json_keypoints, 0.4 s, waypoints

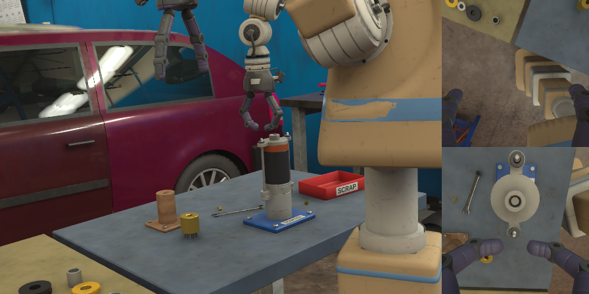R 330 -168 242, 0 0 -100, -91 40 0, 25, tips 0 -22 130, 0 20 130. L 301 240 426, 0 0 -100, 0 -100 0, 126, tips 0 75 146, 0 -74 147. Base. Camera -158 1050 470, 43 -88 -19, -90 -43 -7
{"right": {"points": [329.9, -168.2, 362.4, 350.5, -177.5, 242.4, 309.0, -159.2, 242.4], "thumb": [0.0, -21.6, 130.0], "index": [0.0, 20.4, 130.2]}, "left": {"points": [301.0, 240.1, 546.0, 300.9, 167.1, 426.0, 300.9, 313.2, 426.1], "thumb": [0.0, 74.6, 146.0], "index": [0.0, -74.1, 146.5]}, "base": [0.0, 0.0, 0.000]}

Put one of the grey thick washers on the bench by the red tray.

{"right": {"points": [330.5, -167.5, 332.8, 351.0, -176.5, 212.8, 309.9, -158.4, 212.9], "thumb": [0.0, -21.3, 130.0], "index": [0.0, 20.4, 130.4]}, "left": {"points": [300.9, 240.1, 546.0, 300.8, 167.1, 426.0, 300.9, 313.2, 426.1]}, "base": [0.2, -0.1, 0.000]}
